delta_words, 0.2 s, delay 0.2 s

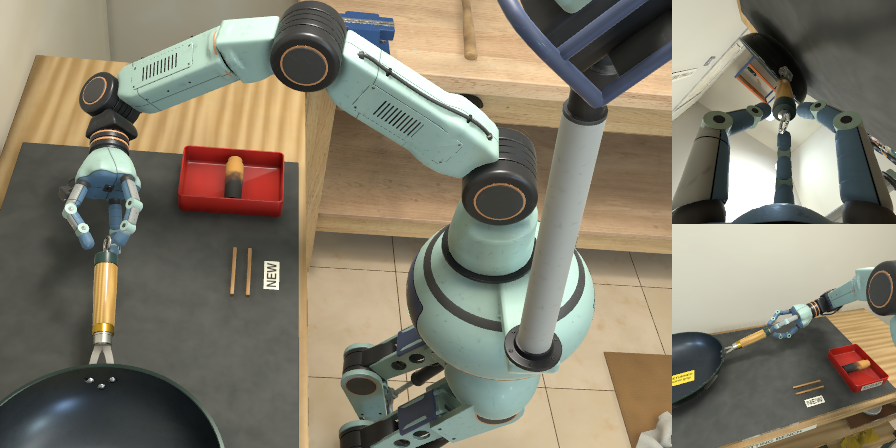R -213 965 857, 13 26 -96, 93 31 21, 35, tips 0 -25 147, 22 13 147, -22 13 147. Base. Camera 1102, 9 72 69, 99 -13 0

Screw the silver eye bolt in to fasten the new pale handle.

R right 1 down 1 away 1 tipnear 7 ccw 13 tipleft 50 open 1t500500500i500500500m499500500 B500500500
